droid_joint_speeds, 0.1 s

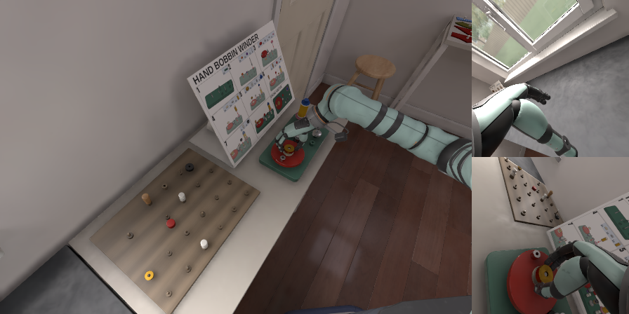R joints -36 33 49 111 93 -79 -6, 186 -581 59, 0 0 -100, 99 -10 0, 32, tips 13 17 105, 20 62 105, 5 62 105. L joints 68 -15 26 106 43 -162 56, 537 158 319, 0 0 -100, -100 0 0, 81, tips 13 10 103, 18 -89 104, 3 -90 105. Torso joints 266. Base. Camera 402 -136 612, -7 -60 -79, -100 8 3

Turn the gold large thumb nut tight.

[0.07, 0.10, 0.04, -0.20, 0.43, -0.27, -0.45, 0.60, 0.000, 0.000, 0.000, 0.000, 0.000, 0.000, 0.000, 0.000, 0.000, 0.01, -0.01, 0.01, 0.00, 0.00, -0.01, 0.00, 0.00, 0.000, 0.000, 0.000, 0.000, 0.000, 0.000, 0.000, 0.000, 0.000, -0.002, 0.000, 0.000, 0.00]
